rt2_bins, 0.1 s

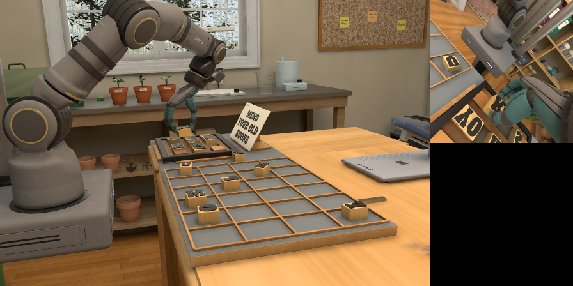R 366 210 97, 9 0 -100, -99 -7 -9, 29, tips 13 18 104, 18 60 105, 3 60 105. Base. Camera 224 -803 297, 21 95 -23, 97 -23 -4

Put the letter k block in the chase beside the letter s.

0 125 143 125 128 125 124 208 128 128 128 128 128 128 128 128 128 128 128 128
